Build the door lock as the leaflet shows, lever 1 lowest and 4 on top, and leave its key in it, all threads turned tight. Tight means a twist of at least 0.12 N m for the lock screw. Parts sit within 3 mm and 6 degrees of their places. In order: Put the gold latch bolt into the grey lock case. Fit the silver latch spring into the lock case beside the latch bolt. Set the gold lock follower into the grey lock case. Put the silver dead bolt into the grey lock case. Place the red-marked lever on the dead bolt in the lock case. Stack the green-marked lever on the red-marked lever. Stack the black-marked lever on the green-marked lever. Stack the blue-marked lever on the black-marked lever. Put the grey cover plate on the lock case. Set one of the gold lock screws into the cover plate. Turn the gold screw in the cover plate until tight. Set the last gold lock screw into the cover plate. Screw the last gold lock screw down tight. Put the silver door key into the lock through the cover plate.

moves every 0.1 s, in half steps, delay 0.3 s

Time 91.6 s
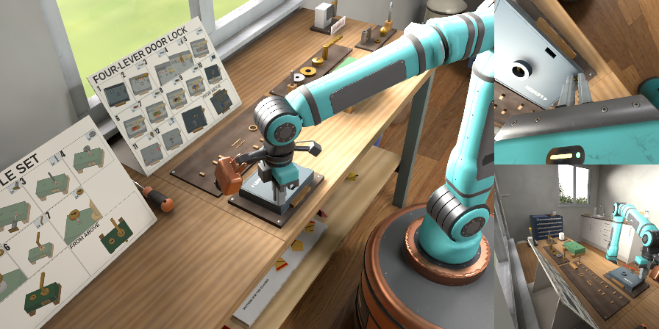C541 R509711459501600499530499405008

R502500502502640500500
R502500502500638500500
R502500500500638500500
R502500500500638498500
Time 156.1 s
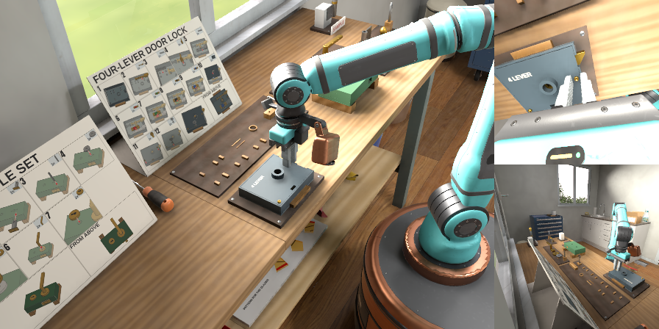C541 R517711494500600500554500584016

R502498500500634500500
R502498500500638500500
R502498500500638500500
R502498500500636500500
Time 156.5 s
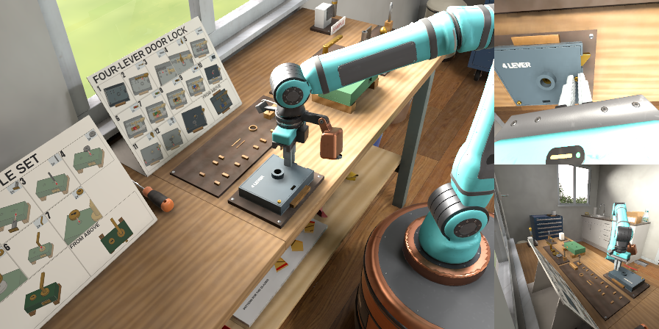C541 R517711494500600500552500585008

R502498500500638500500
R502498500500638500500
R502498500500638502500
R502498500502636502500
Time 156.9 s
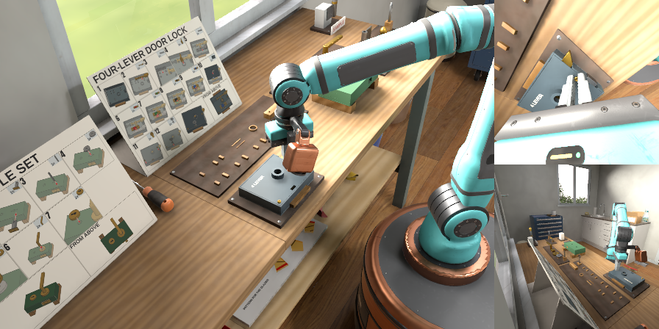C541 R517711494501600500598499521008

R502498500502636502500
R502498500502636500500
R502498500500638500500
R502498500500638500500
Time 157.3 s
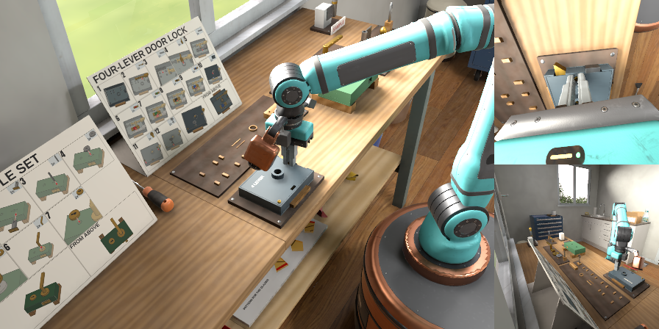C541 R517711494500600499582499443008

R502498500500638500500
R502498500502638500500
R502498500502638500500
R502498500502636498500
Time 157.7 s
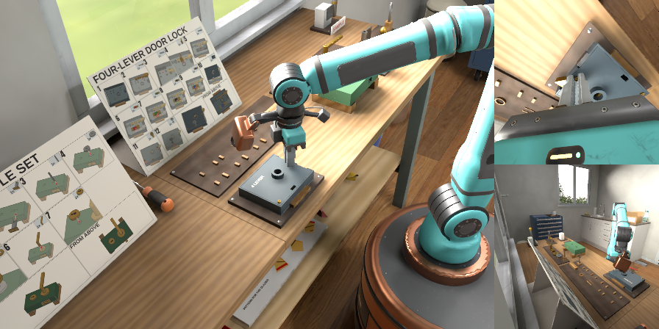C541 R517711494500600499516499401008

R502498500500636498500
R502498500500636498500
R502498500502638500500
R502498500502638500500
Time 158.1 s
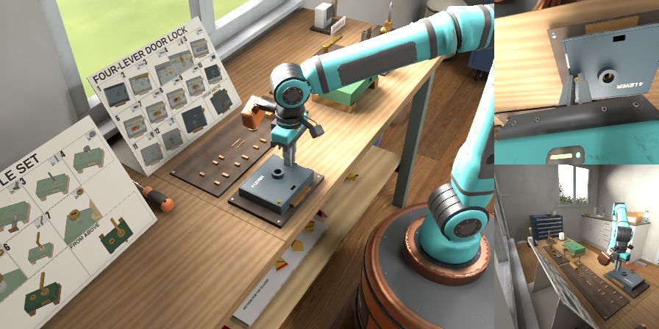C541 R517711494500600499440499420008

R502498500502638498500
R502498500500638498500
R502498500500636498500
R502498500500636500500
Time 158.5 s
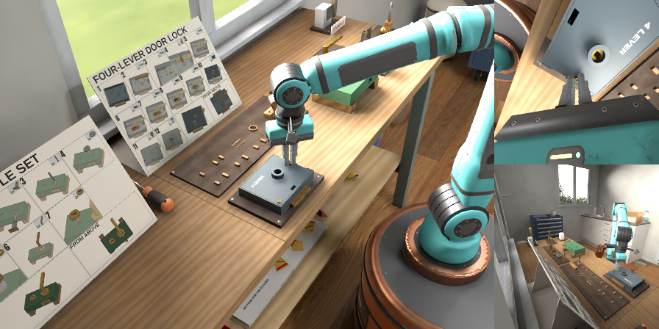C541 R517711494500600500401500489008

R502498500500636500500
R502498500500618500500
R502498500500576500500
hold
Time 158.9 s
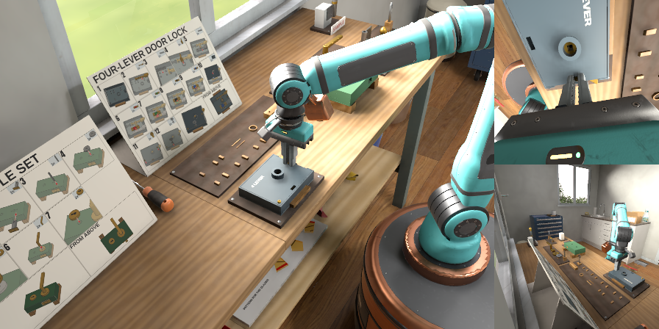C541 R517711494500600500423500564008

hold
hold
hold
R502498500500456500510
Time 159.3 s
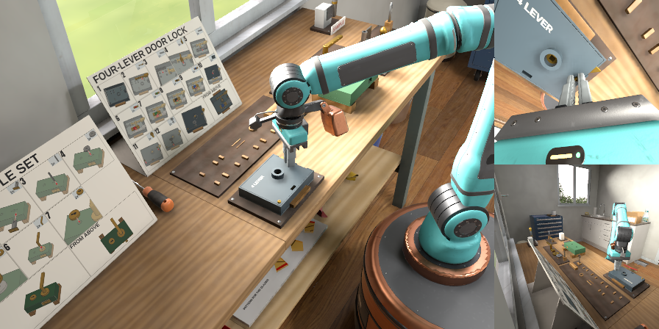C541 R517711494500600500466500594008

R502498500500410502508
R502498500500374502500
R504496501500364502500
R504496499500364500500
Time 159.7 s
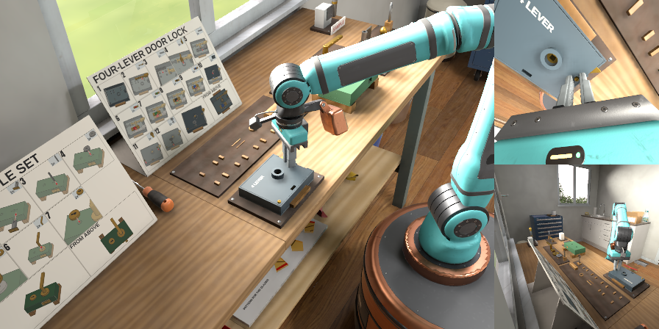C541 R517711494500600500456500590017

R502498500500362500500
R502498498500364500500
R502498500500364502500
R504496501500364502500
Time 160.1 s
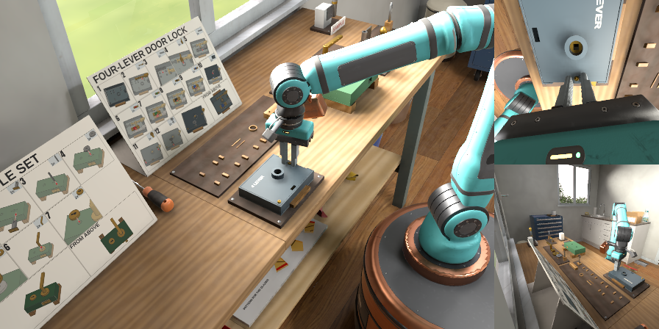C541 R517711494500600499405500532016

R502496500500362502500
R502498500500362502500
R502498500500364502500
R504498501500364502500
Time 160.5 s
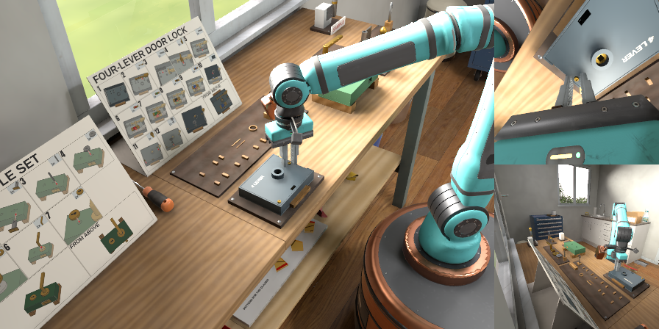C541 R517711494500600499411500454016

R504496501500364502500
R502498498500364502500
R502498500500364500500
R502498500500364500500
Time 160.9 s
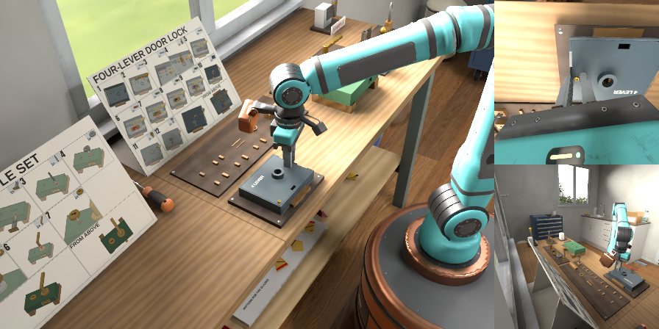C541 R517711494500600500472500404016

R502498500500364500500
R502498500498364500500
R502498500498362500500
R502498500500362500500
